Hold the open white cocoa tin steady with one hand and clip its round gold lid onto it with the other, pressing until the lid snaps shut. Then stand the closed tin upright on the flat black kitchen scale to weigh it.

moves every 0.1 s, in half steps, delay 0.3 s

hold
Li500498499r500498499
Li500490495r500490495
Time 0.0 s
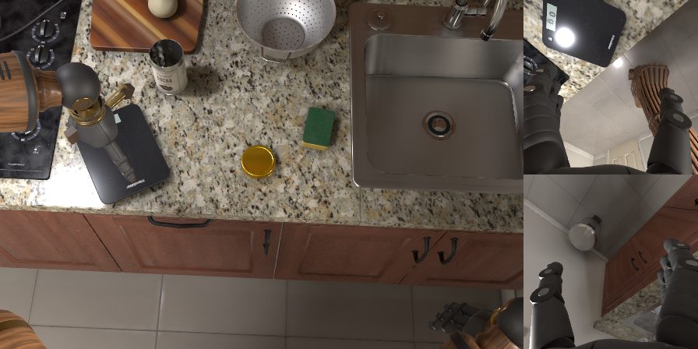C567 R607796290500600500432500573126t500425645i523574647m500574647r477574647e548766235 L436784381500600500568500427126t500576645i523426647m500426647r477426647e366694343

Li500486493r500486493
Li500480489r500480489
Li500484491r500484491
Li500487491r500487491
Li500491492r500491492
hold
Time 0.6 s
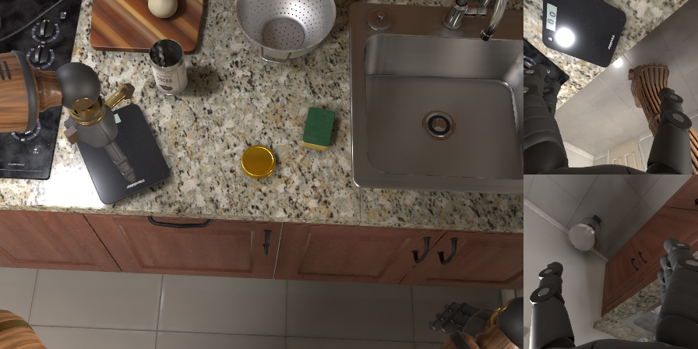C567 R607796290500600500432500573126t500425645i523574647m500574647r477574647e548766235 L436784381500600500568500427126t500576645i523413640m500426647r477413640e366694343

Rt500501500i500499500m500499500r500499500 Lt500499500m500501500
R498500505504502501500t500509500i500491500m500491500r500491500 L502500506504502499500t500491500m500509500
R494500513510508505500t500512500i500488500m500488500r500488500 L506502517509504495500t500488500m500512500
R486504526518518511500t500511500i500489500m500489500r500489500 L514506535519508487500t500489500m500511500
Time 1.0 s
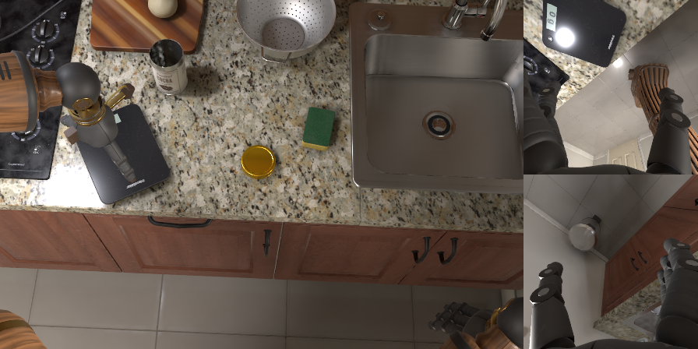C567 R607796290500600500432500573126t500425645i523574647m500574647r477574647e548766235 L436784381500600500568500427126t500576645i523400631m500426647r477400631e366694343

R476506542531528517500t500509499i500496499m500496499r500496499 L523512555529512479500t500491499m500504499
R468506555540536524500i500496499m500496499r500496499 L527524565531508472500m500504500
R464504561543542534500t500499500 L527538565527502467500t500500499m500503500
R465504563543544540500t500499500 L526548563522498465500t500501500m500503500
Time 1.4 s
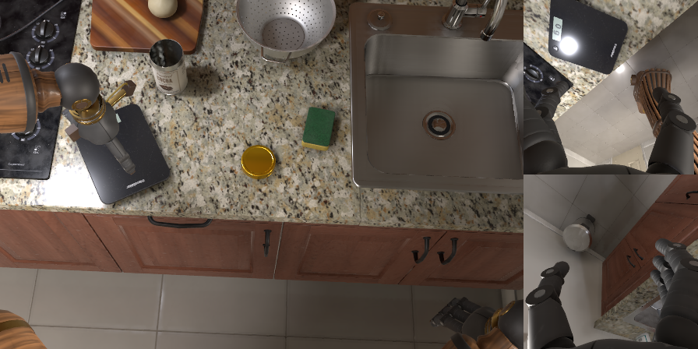C567 R606796293496600508437492577110t500435646i523562647m500562647r477562647e548767234 L438785385505600507566502425110t500565645i523398629m500437647r477398629e364697342

R463504559541546545500t500500499i500499500m500499500r500499500 L523550562521494468500t500499500e481614481
R464504555538546548500t500503501i500497501m500497501r500497501 L521550561519490470500t500496501i500500501m500508501r500500501e489634474
R464504550535544552500t500502499i500500501m500500501r500500501 L520542563518484473500t500497500m500501500
R466500548532542557500t500502500 L516534571517482477500t500499500m500499500
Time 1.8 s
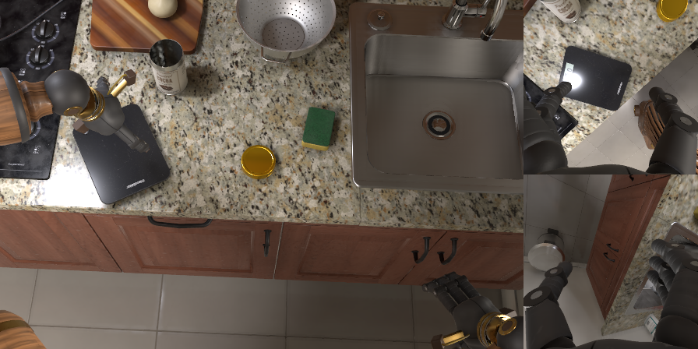C567 R598797307481590540468456584103t500438645i523558646m500558646r477558646e548772229 L444792399527593526564503423103t500562645i523398629m500441647r477398629e357719341

R465502546530542562500i500501500m500501500r500501500 L513526582515478482500
R463502545528542569500 L514520595513474487500
R463502545525540574500 L514512601508472493500
R466500541524538574500 L512504597504474499500
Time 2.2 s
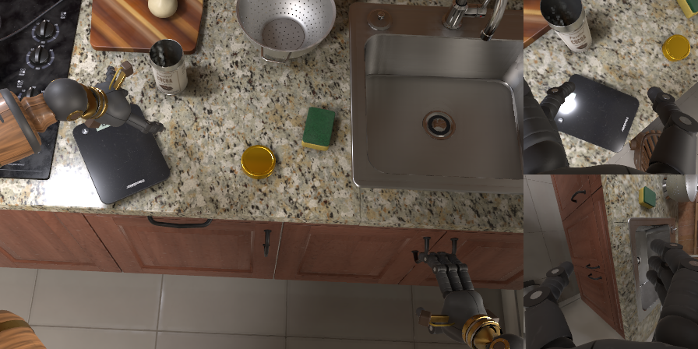C567 R590797319469566569517433572100t500440645i523558647m500558647r477558647e545779224 L448801414541582541571499430098t500560645i523397629m500444647r477397629e358748336

R467500539522534577500 L510498583501476504500
R467500534520530578500 L508494565499480504500i500500499r500500499
R470500529518526570500 L505494545499486504500
R474498524515520561500 L501496527499490504500i500499499r500499499
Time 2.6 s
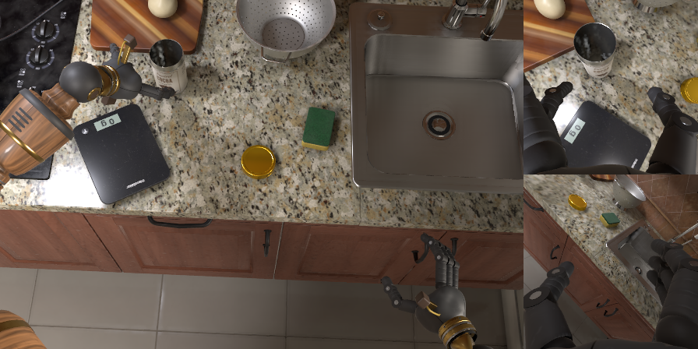C567 R582797329467534588570447547100t500441645i523558647m500558647r477558647e538787221 L450804435537577552583498444100t500560645i523398630m500442647r477398630e377768337

R481498517509514545500 L500496513i500496496r500496496
R489498510505508528500 L499498504i500496496r500496496
R493500504505504513500
Li500498498r500498498
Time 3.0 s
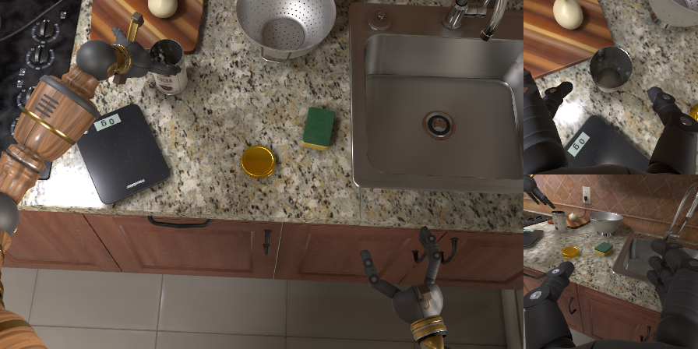C567 R576796336474506596596488526100t500441645i523558647m500558647r477558647e529792221 L451803446529579555589500454100t500560645i523401632m500442647r477401632e392771341

R500500500
hold
hold
L504506505
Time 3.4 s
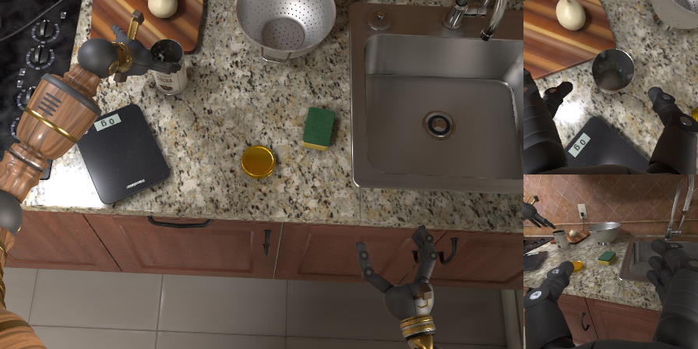C567 R574796338478500598598500522100t500441645i523558647m500558647r477558647e526793221 L451803447528579555589500454100t500560645i523400632m500442647r477400632e393771341

L509516514
L513528525
L517538530
L516542528
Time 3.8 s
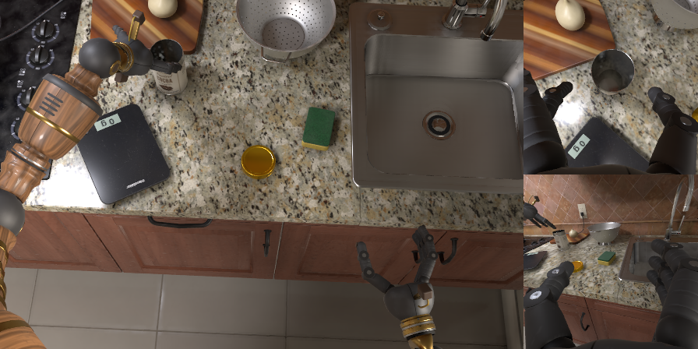C567 R575796338478500598598500522100t500441645i523558647m500558647r477558647e526793221 L452804448528579555589500454100t500560645i523401632m500442647r477401632e394771341

L512542523t500498500m500501500
L507536514t500490500m500510500
L503530509t500488500m500511500
L504520505m500511500
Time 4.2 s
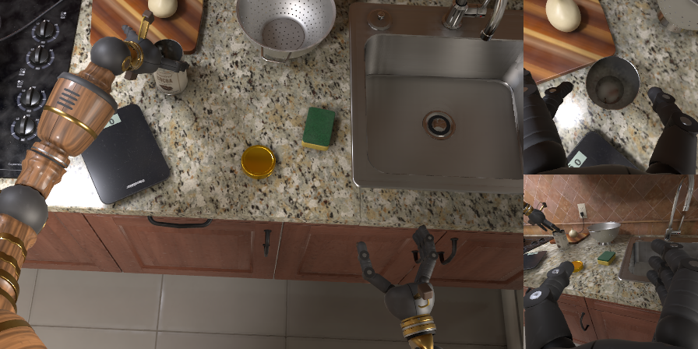C567 R575796338478500598598500522100t500441645i523558647m500558647r477558647e526793221 L455813454528579555589500454100t500560645i523401632m500442647r477401632e404771343

Lt500493500m500512500
Lt500495500m500511500
L497498499t500495500m500505500
Lt500503500m500503500
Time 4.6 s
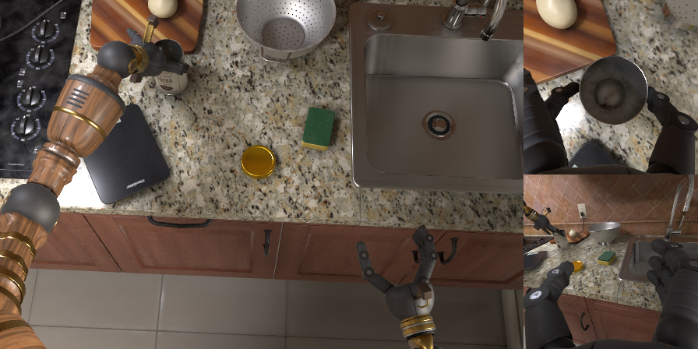C567 R575796338478500598598500522100t500441645i523558647m500558647r477558647e526793221 L456818456528579555589500454079t500550645i523401632m500453647r477401632e409770343

Lt500489500i500499499m500523496r500499499
Lt500475497i500502502m500541488r500502502
Lt500466494i500505504m500548482r500505504
Li500506505r500506505
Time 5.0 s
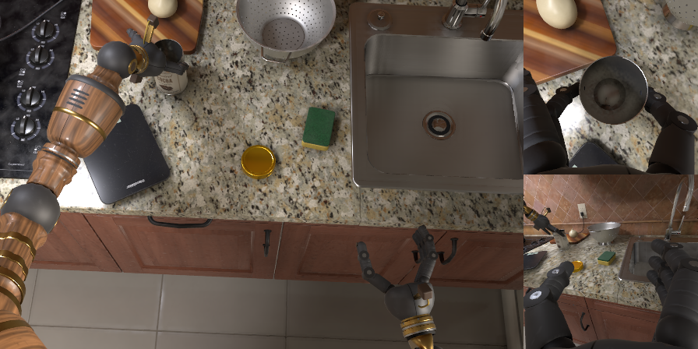C567 R575796338478500598598500522100t500441645i523558647m500558647r477558647e526793221 L456818456528579555589500454074t500550645i523401632m500458647r477401632e409770343

Lt500462492i500506505m500550480r500506505
Li500505504r500505504
L501496497
Li500503502m500551479r500503502
hold
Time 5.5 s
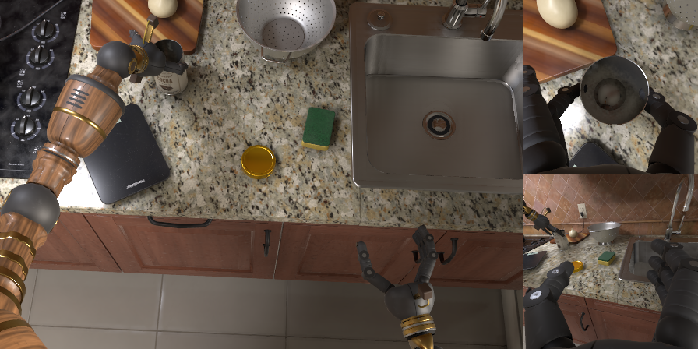C567 R575796338478500598598500522100t500441645i523558647m500558647r477558647e526793221 L456818456528579555589500454069t500548645i523407637m500461646r477407637e409770343

hold
L499478498
L503456497
L519434483
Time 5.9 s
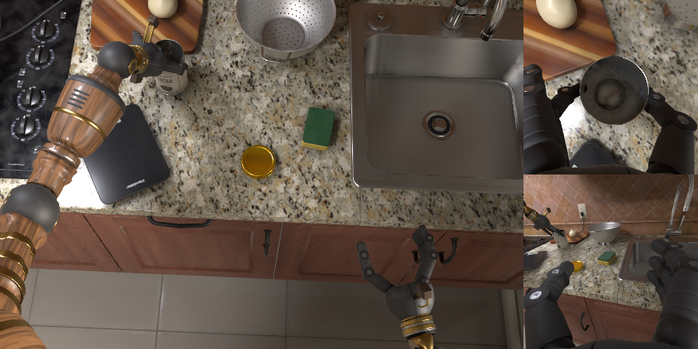C567 R575796338478500598598500522100t500441645i523558647m500558647r477558647e526793221 L456818456528579555589500454069t500548645i523411640m500461646r477411640e409771343

L542424462500502500500
L566438439500514500500
L586458424500526500500
R499498498 L593472419500534500500
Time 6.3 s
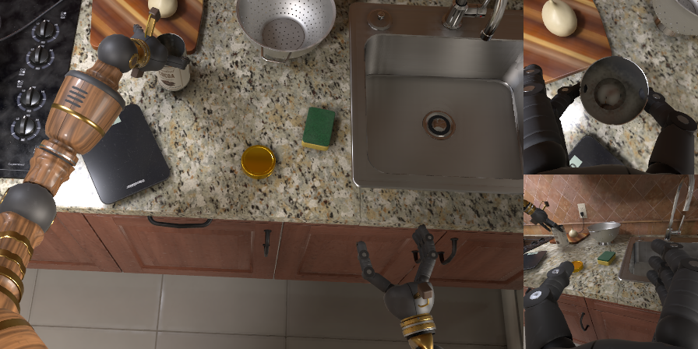C567 R575796338478500598598500522100t500441645i523558647m500558647r477558647e526793221 L459809453528579555589500454069t500548645i523411640m500461646r477411640e408770343

L593474421498538501500
L593474421497538499500
L595472419499538498500
L595472419500538500500
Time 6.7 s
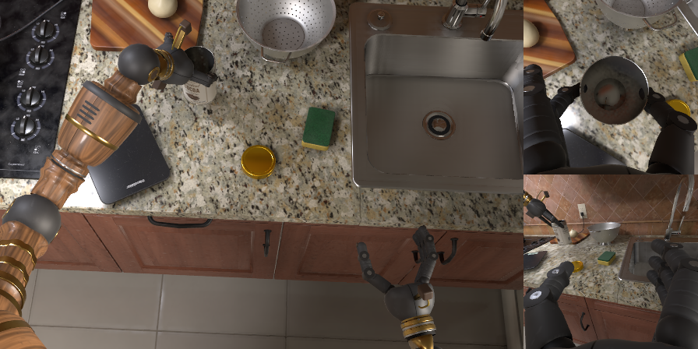C567 R575796338478500598598500522100t500441645i523558647m500558647r477558647e526793221 L478800437538579549578501438069t500548645i523411640m500461646r477411640e409775340

L597472418500538500500
L597472418499536498500
L593474421499536498500
L593472421500538500500
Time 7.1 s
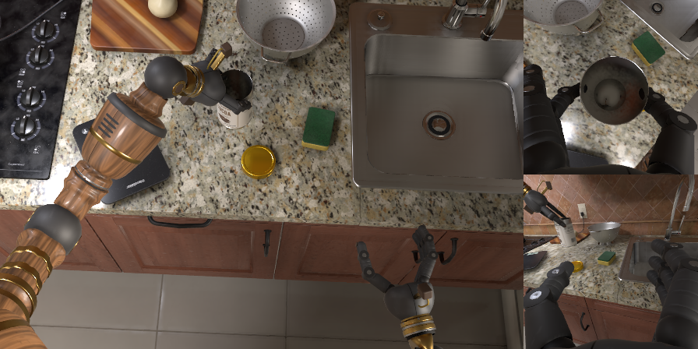C567 R575796338478500598598500522100t500441645i523558647m500558647r477558647e526793221 L499795420550579536558501418069t500548645i523411640m500461646r477411640e418779337

L593474421498538501500
L593472419498536501500
L593472419499536498500
L593472421499536498500
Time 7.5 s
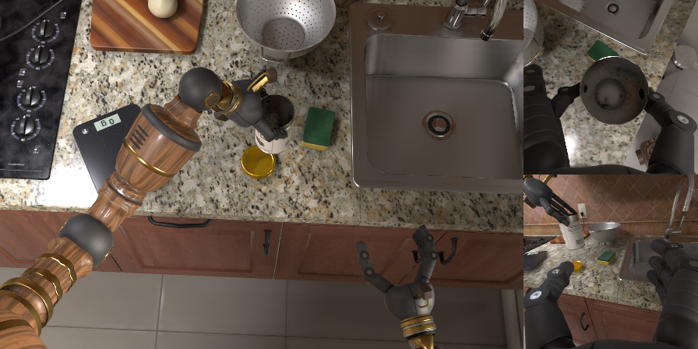C567 R575796338478500598598500522100t500441645i523558647m500558647r477558647e526793221 L520790402558579521533501406069t500548645i523411640m500461646r477411640e432780333

L593474421500536500500
R498498501 L593472421500536500500
L592472422500536500500
L587474426500534500500
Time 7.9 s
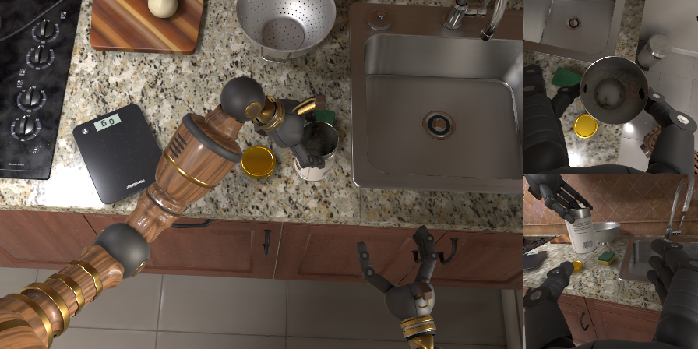C567 R575796338478500598598500522100t500441645i523558647m500558647r477558647e526793221 L541785385561579504506500400069t500548645i523411640m500461646r477411640e450777328

L577476435499530498500
L555482451499522498500
L534486469500514500500
L514492487
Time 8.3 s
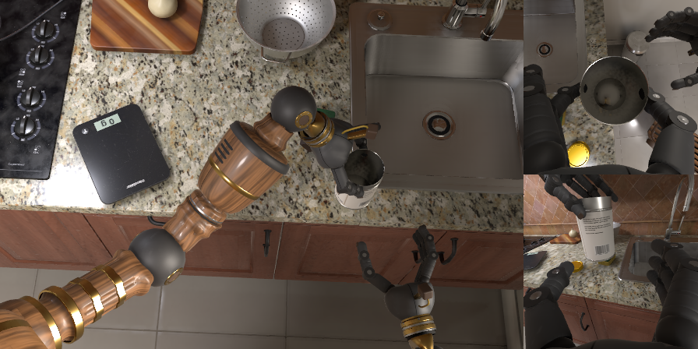C567 R575796338478500598598500522100t500441645i523558647m500558647r477558647e526793221 L561780368560579487479500402069t500548645i523411640m500461646r477411640e466768322

L501494497
hold
L497496499
hold
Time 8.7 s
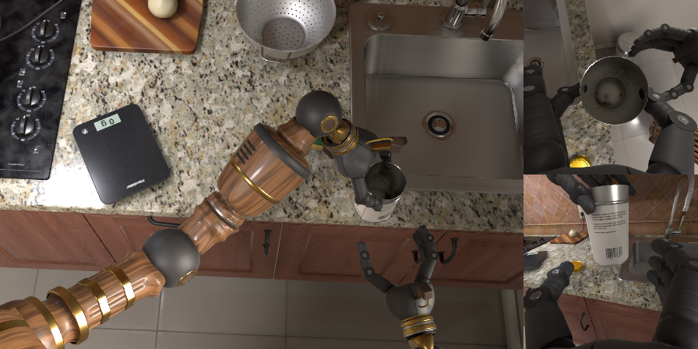C567 R575796338478500598598500522100t500441645i523558647m500558647r477558647e526793221 L568778363558579482471500404069t500548645i523411640m500461646r477411640e473761320

hold
hold
hold
hold
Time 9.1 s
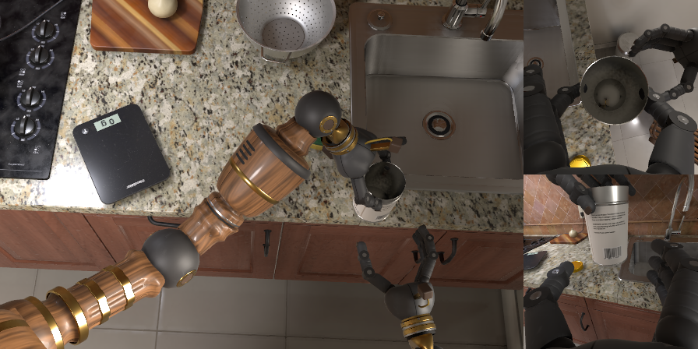C567 R575796338478500598598500522100t500441645i523558647m500558647r477558647e526793221 L568778363559579482471500404069t500548645i523411640m500461646r477411640e473762320

R494504515
R492510532 L497496499
R488516551
R483520561
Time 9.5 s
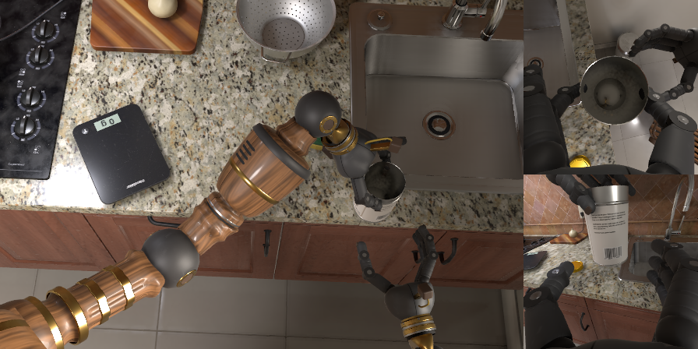C567 R575796338478500598598500522100t500441645i523558647m500558647r477558647e526793221 L568778363559579482471500404069t500548645i523411640m500461646r477411640e473762320

R484516563
R485512556t500504500i500497500m500497500r500497500
R488508544t500512500i500489500m500489500r500489500
R490506533i500489500m500489500r500489500
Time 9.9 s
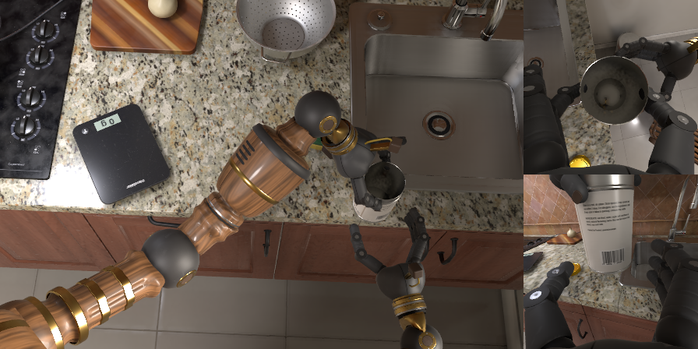C567 R572800350478499597597500522100t500441645i523558647m500558647r477558647e527788229 L568778363559579482471500404069t500548645i523411640m500461646r477411640e473762320

R496502518i500489500m500489500r500489500
R498500505t500505500i500489500m500489500r500489500
Rt500504500i500488500m500488500r500488500
Rt500505500i500488500m500488500r500488500
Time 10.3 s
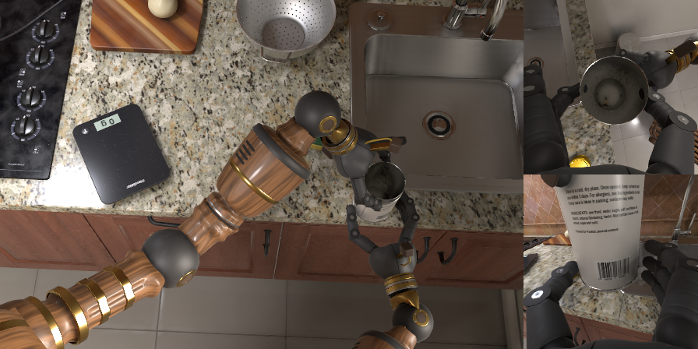C567 R570802359478499597597500522082t500450645i523549647m500549647r477549647e530780237 L568778363559579482471500404069t500548645i523411640m500461646r477411640e473762320

Rt500497500i500500499m500500499r500501500
Rt500511499i500495499m500496499r500498499
Rt500526497i500489498m500489498r500492498
Rt500536494i500483498m500483498r500485497
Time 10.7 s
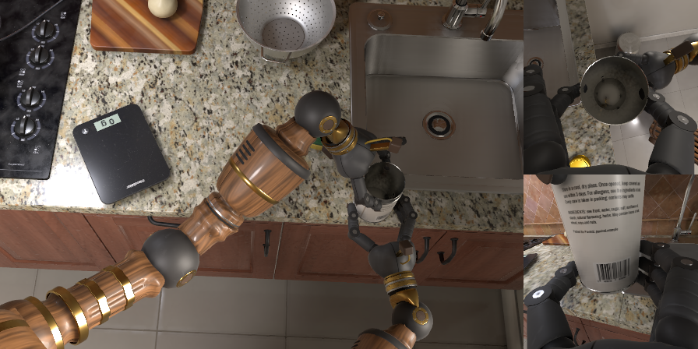C567 R570802359478500598598500522073t500450645i523541647m500541647r477536647e531779238 L568778363559579482471500404069t500548645i523411640m500461646r477411640e473762320

Rt500532494i500482498m500482498
Rt500535492i500475496m500475496r500488498
Ri500474496m500473496
R499496498
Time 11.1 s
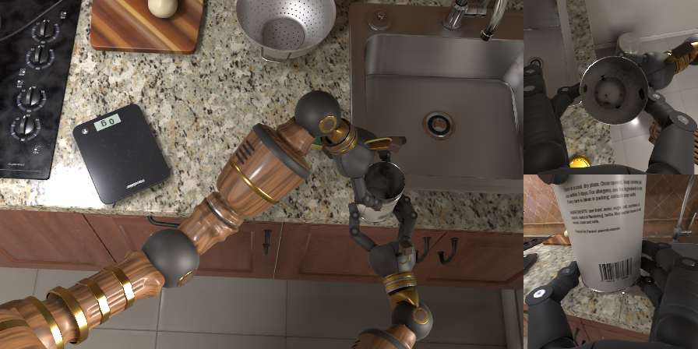C567 R570802360478500598598500522071t500455645i523543646m500543646r477528645e531779238 L568778363559579482471500404069t500548645i523411640m500461646r477411640e473762320

hold
L497498499500502500500
hold
hold
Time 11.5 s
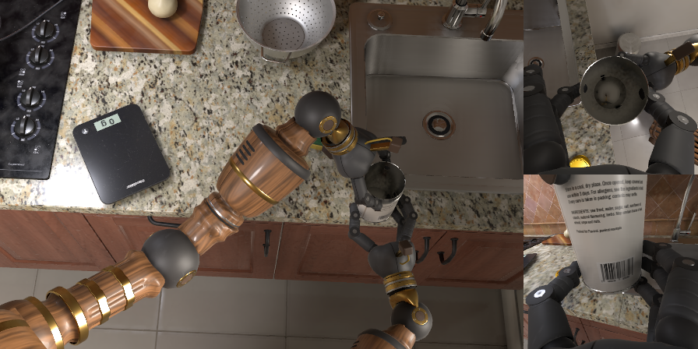C567 R570802359478500598598500522070t500456645i523543647m500543647r477519643e530779238 L568778363559579482471500404069t500548645i523411640m500461646r477411640e473762320

Lt500481498m500528494
Lt500500501m500501500
Lt500502500m500499500
Lt500503500m500498500
Lt500503500m500497500
Lt500507500i500496497m500490500r500496497
Lt500508500i500492494m500489500r500492494
Lt500504500i500492494m500492500r500492494
Lt500499500i500491493r500491493
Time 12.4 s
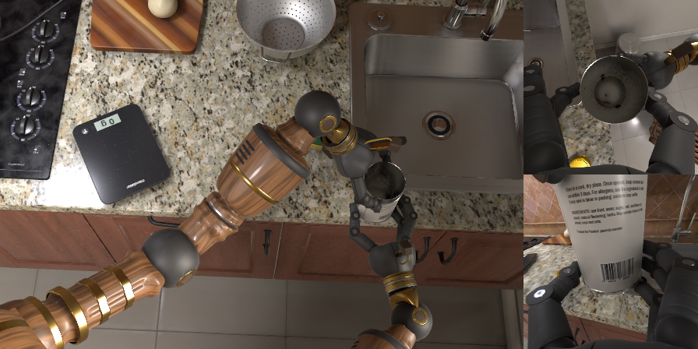C567 R570802359478500598598500522070t500456645i523543647m500544647r477519643e530779238 L568778363559579482471500404075t500551645i523411640m500458647r477411640e473762320

R497496499 L497498497i500493494r500493494
L493488498t500505500i500494495m500493500r500494495
R499496498 L486474503
R501498497 L474458511
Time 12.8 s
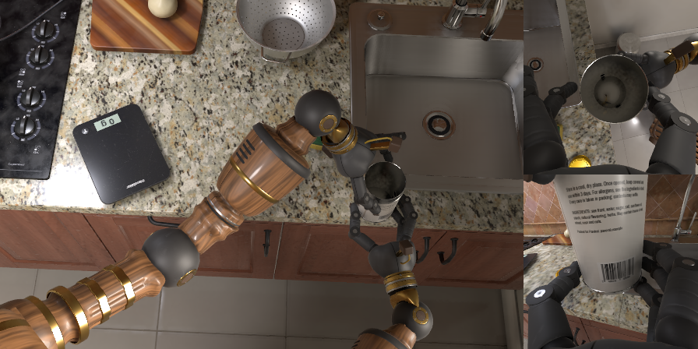C567 R570802360478500598598500522070t500456645i523543647m500544647r477519643e530779238 L567778363559579482471500404090t500556645i523404634m500448647r477404634e472762320

L455442522m500497500
L430454537500498500500
L409488555501496502500
L398516565499494504500
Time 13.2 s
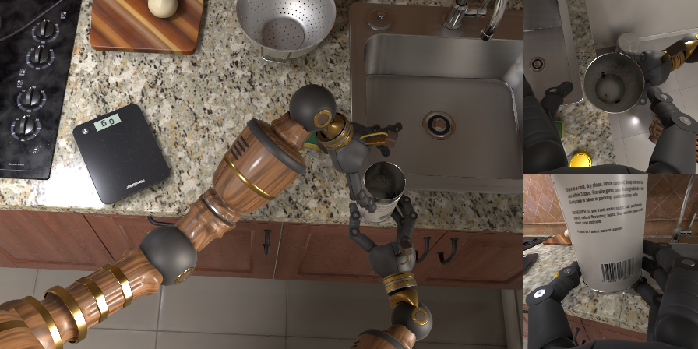C567 R570802359478500598598500522070t500456645i523543647m500544647r477519643e530779238 L564773364559579482471500404100t500560645i523398629m500442647r477398629e471761322

R496498501 L395526570500494506500
L401536568500494506500
L408548564502494506500
L416564557502494506500
